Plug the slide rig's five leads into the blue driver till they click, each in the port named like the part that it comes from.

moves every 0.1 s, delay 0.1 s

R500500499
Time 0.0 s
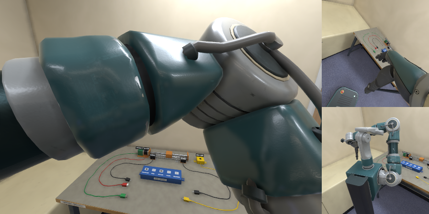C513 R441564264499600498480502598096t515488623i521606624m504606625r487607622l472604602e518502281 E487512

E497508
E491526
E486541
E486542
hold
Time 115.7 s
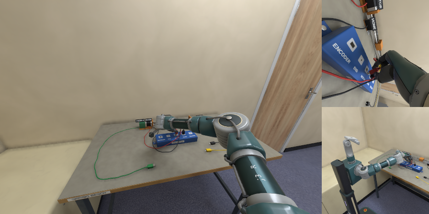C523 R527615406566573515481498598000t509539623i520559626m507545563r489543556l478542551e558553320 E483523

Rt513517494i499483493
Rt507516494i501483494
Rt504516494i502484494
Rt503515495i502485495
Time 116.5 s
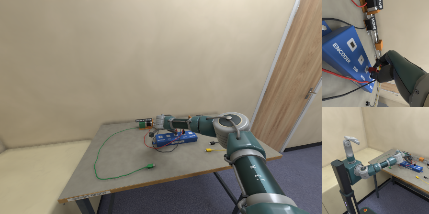C523 R527615406567573515481498598001t514537624i515561626m507545563r489543556l478542551e558553320 E483523

R499497499500499499500
R498496498500497496500
R497497497500494494500t502514495
R497499496500493492500
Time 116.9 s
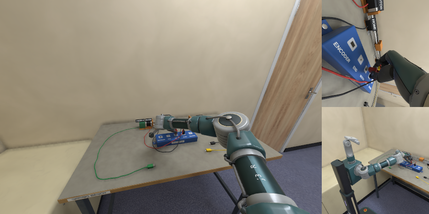C523 R526614406569570518476499597001t514537624i515561626m507545563r489543556l478542551e558553320 E483523

R498500497500493492500
R498501497500495494500t501514495
R498501498500497496500e496497500
hold
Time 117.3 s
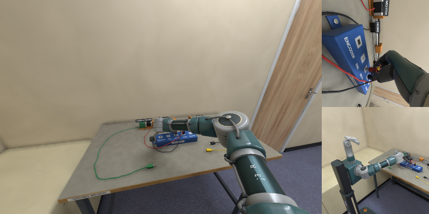C523 R526614405574563523469502595000t513538624i515561626m507545563r489543556l478542551e557552320 E483523

hold
hold
hold
Rt501513495
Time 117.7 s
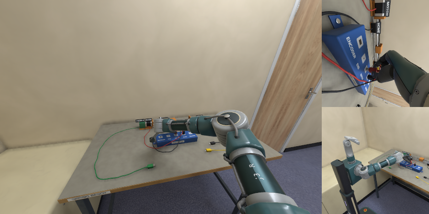C523 R526614405574563523469502595000t512538624i515561626m507545563r489543556l478542551e557551320 E483523

hold
hold
Rt502514495
hold
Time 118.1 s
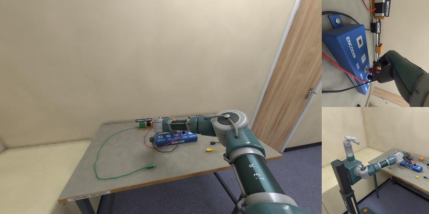C523 R526614405574563523469502595000t510538623i515561626m507545563r489543556l478542551e557551320 E483523

R500499498501501500500
R500500498503503501500
R499500498505504502500
R499500498505504502500
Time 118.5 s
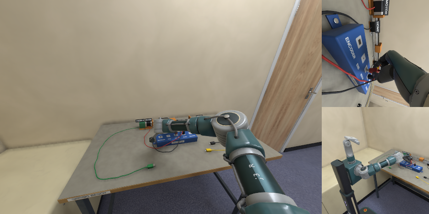C523 R526615405574564523472498596000t509538623i515561626m507545563r489543556l478542551e557552320 E483523

R499500498504503501500
hold
hold
hold
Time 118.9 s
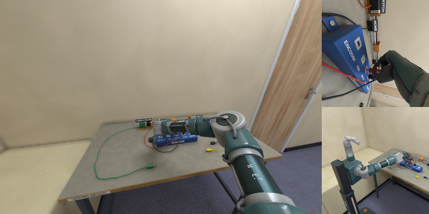C523 R526615405574563523475494597000t509538623i515561626m507545563r489543556l478542551e556552320 E483523

hold
R499500500502508500500
R498501502503514500500
R496502502503510500500
R498502500
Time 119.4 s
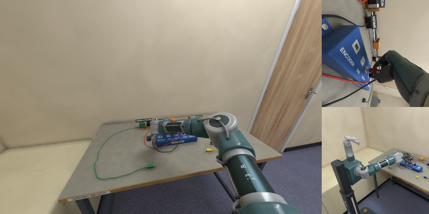C523 R525616406576563516487491599000t509538623i515561626m507545563r489543556l478542551e550555322 E483523

hold
R500499498500500500500
hold
hold
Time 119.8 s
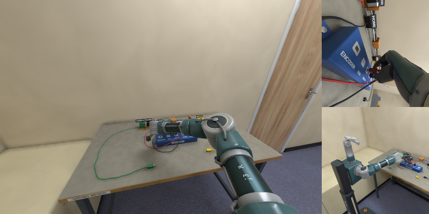C523 R525616406576563515488491599000t509538623i515561626m507545563r490543556l478542551e550555322 E483523

hold
R499500498501500501500
R498500497502500503500
R499500497502500505500
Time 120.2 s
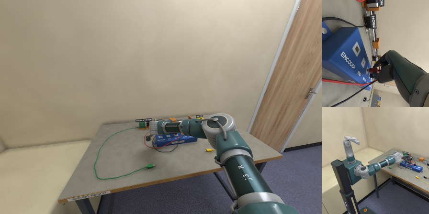C523 R525616406575564516488489599000t509538623i515561626m507545563r489543556l478542551e551555322 E483523

R501500497502500507500
R503501497503500509500
R503501497503500509500
R503502498502500506500
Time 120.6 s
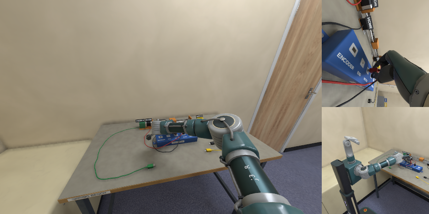C523 R525616405568571519489484598000t509538623i515561626m507545563r489543556l478542551e555555321 E483523

R502502498501500504500
hold
hold
hold
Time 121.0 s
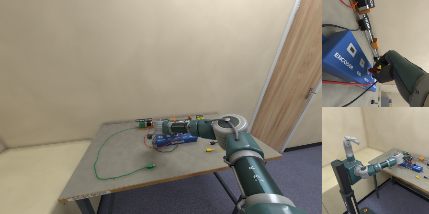C523 R526616405564574520490482598000t509539623i515561626m507545563r489543556l478542551e558555321 E483523

Rt505522491i504477491m500500501r500500501l501499500
R501503499t507532484i507467484
Rt507532483
R502504498500500500500i507466483r500501500
R502505497m500500499r500501499
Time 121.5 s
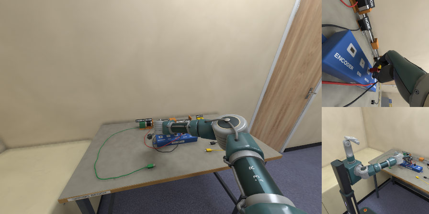C523 R526617406564574521490482598000t508541622i515561626m507545563r490542557l478541551e558556321 E483523

R502507497500500500500t509529485
R502509498501500500500
R503510497
R503510497
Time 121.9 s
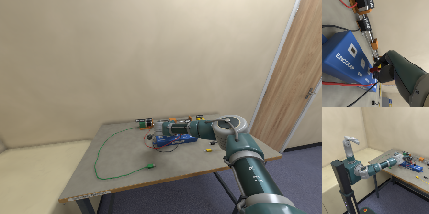C523 R526617406564573523489479597000t507542621i515562626m507545563r490543556l478541551e559556321 E483523

hold
hold
R504509497
Rt511526487i507464482
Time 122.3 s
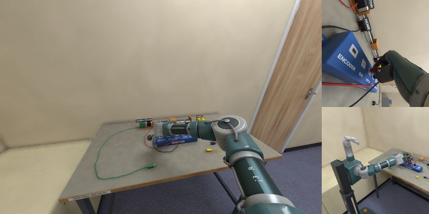C523 R526618406564573523489479597000t506543621i515563626m507545563r490543556l478541551e559556321 E483523

hold
hold
R505506497
R506504497497501500500
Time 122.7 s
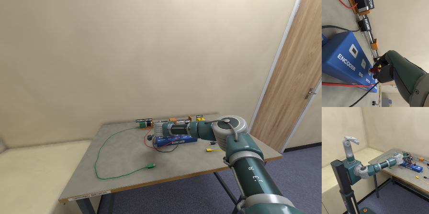C523 R526617406564573523489478597000t507543621i516563626m507545563r490543556l478541551e559556321 E483523

R506502497e499496500
R505501498497501499500e498497500
hold
hold
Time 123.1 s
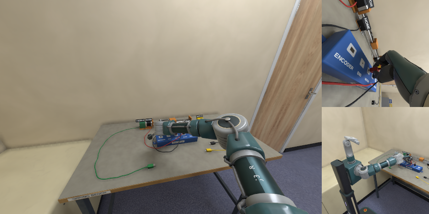C523 R526616406564574521490481598000t508542621i516563626m507545563r490543556l478541551e558555321 E483523

hold
hold
hold
R500500498495499498500t509522490i505469486
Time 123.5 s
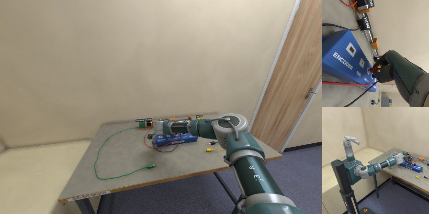C523 R526616406564574521490481598000t508542621i516563626m507545563r490543556l478541551e558555320 E483523

R499498499492498496500t509518493i504473489
R498496500490497495500t508516494i504476491
R498495499490497494500t507516494i504478492
R499496498494498496500t505515494i501480492
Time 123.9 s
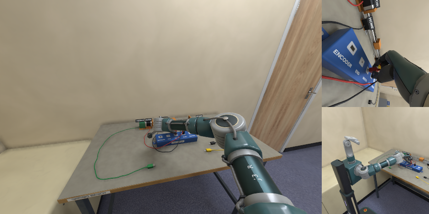C523 R526615406568572514485495599000t513540623i522562627m507545563r490543556l478541551e555554321 E483523

Rt502514495i497481493
Rt502514495i499482494
R499498499499500500500t504514495i502484494
hold
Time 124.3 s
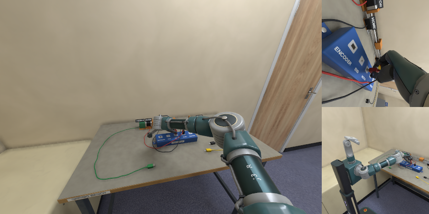C523 R526615406569571513485497599000t511538623i516561626m507545562r490543556l478541551e555553321 E483523

Rt504514495i502485495
hold
hold
hold
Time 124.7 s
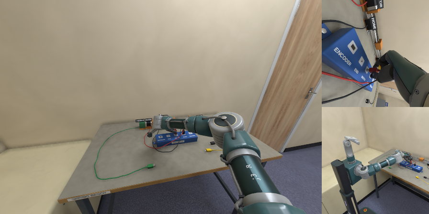C523 R526615406569571512485498599000t511538623i515561626m507545562r490543556l478541551e555554321 E483523

R499500499502500501500
hold
R499500498501500501500
R499501498
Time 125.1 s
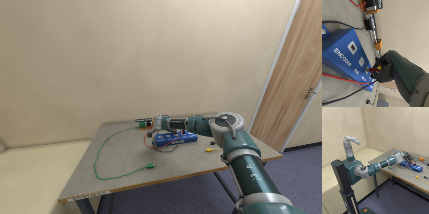C523 R525615406568572514485496599000t511538623i515561626m507545562r490543556l478541551e555554321 E483523

hold
R498500499500500501500t503513495
R498499499501500502500
R498499498
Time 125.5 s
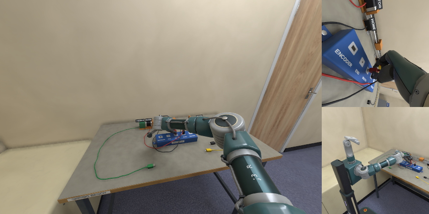C523 R525615406567573514485495599000t510538623i515561626m507545562r490543556l478541551e556554321 E483523

R499499498501500501500
R499499498
R499499498501500500500
hold
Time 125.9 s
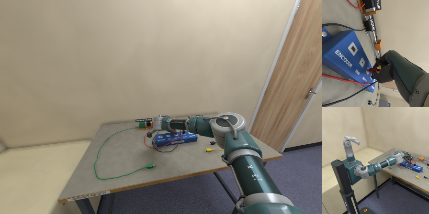C523 R525615405566574515485494599000t510538623i515561626m507545562r490543556l478541551e556554321 E483523

hold
R499500499500500501500t503514495
R499500498500500502500
R500500498500500504500
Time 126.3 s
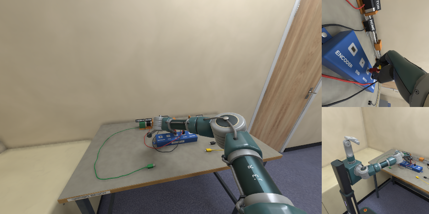C523 R525616405565574515485493599000t509538623i515561626m507545562r490543556l478541551e556554321 E483523

R501500498500500506500
R502501498500500508500
R503501498501500509500
R504501499500500509500
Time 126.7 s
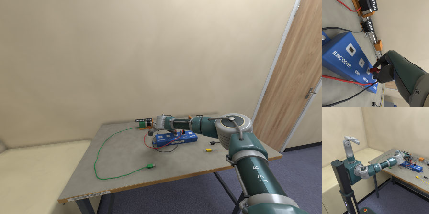C523 R525616406557581516486491599000t509539623i515561626m507545562r490543556l478541551e561554320 E483523

R503502499499500508500e510501497
hold
R500501498500500502500
Rt507511497i503484494
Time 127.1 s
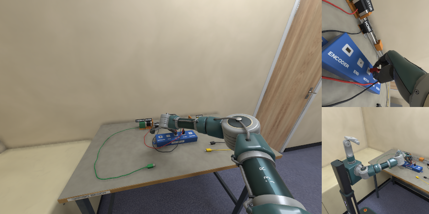C523 R526616406551585516486490599000t509539623i515561626m507545562r490543556l478541551e564554319 E483523

hold
R500501498
hold
hold
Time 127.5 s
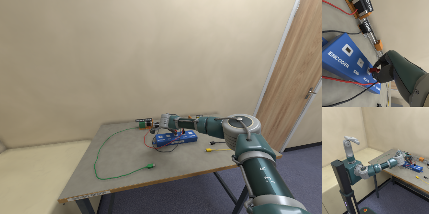C523 R526616406550585516486490599000t511538623i516560625m507545562r490543556l478541551e564554319 E483523

R500501498500499500500
R501500498501498500500
R502500498501497500500
R502499498501496500500
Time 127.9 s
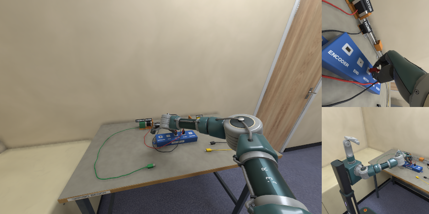C523 R526616406550585517485489598000t511537623i516560625m507545562r490543556l478541551e565554318 E483523

hold
hold
hold
Rt503510497i501488496
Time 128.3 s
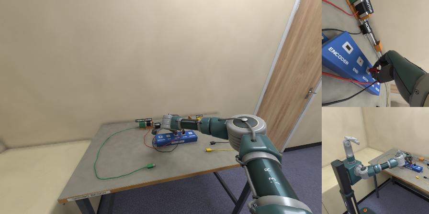C523 R527616405549585519482488598001t512537624i516560625m507545562r490543556l478541551e567554318 E483523

Rt503508498i501491497
Rt502506498i501492498
Rt502505499i501493499m500500501r500499501l500500501
Ri501494499m500500503r500499502
Rt502504499r500499502l501499502
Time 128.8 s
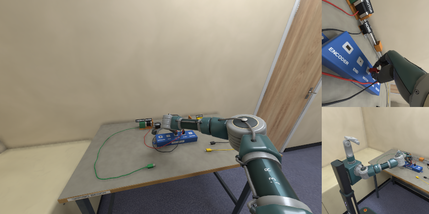C523 R527616405549585519482488598002t512536624i516561626m507545564r490542557l478541552e567554318 E483523

Ri501495498m499499503r500499502l501499502
Rt502504499m499499503r500499502l501499502
R500500498501501500500i500496499r500500502l500500502
R500500498504507501500t501503499m500500502r500500502l500500502
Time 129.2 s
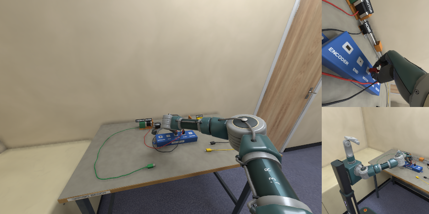C523 R527616405549585519482488598002t512536624i516561626m506544567r490541560l479540554e567554318 E483523

R499499499507513503500i500496499m500500502r500500502
R499499499509515504500t502503500m500500502
R499499499509515503500t502503500l501499501
R499499499506509502500m500500501r500499501
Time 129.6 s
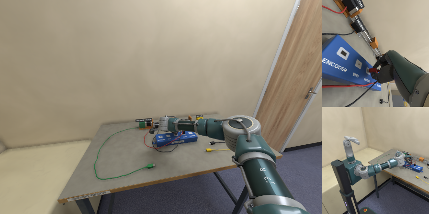C523 R527616405549585519503476597002t512535624i516560626m506543569r490541562l479540556e564556319 E483523

R499499499502502500500i500498499m500500501
R501499499497494498500e502495499
R500499499493488497500m500500501l500500501
R500499499491485497500
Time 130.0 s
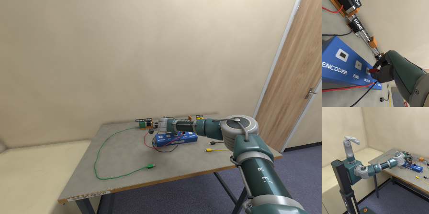C523 R527616405550585520496479598002t512535625i516560625m506543570r490540562l479539557e565554319 E483523

R499500498491485497500r500500501
R499499498495490498500
hold
hold
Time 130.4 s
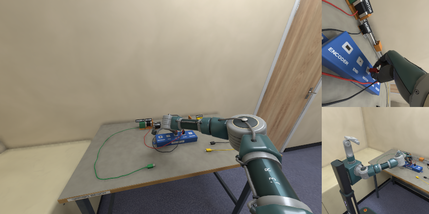C523 R527616405549585520482488598002t513535625i515561625m506543571r490540563l479539557e567554317 E483523

R499500499t501505498i501495499
R500501499t501510497i502491498m500500499r500500499l500501499
R500502499t501513496i502488497m500500497r500500497l501501498
R500502500t501512496i502488496l501501498
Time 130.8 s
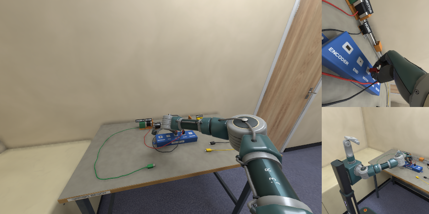C523 R527616406549585520482488598000t513537624i516561626m506543570r490541562l479540556e568554318 E483523

R500503499m500500497r500500497l501501498
R500504499i502487496m500500497r500500497l500500498
Rt502510497m500500497l500500498
R500503498499500500500m500500497r500501497l500500498
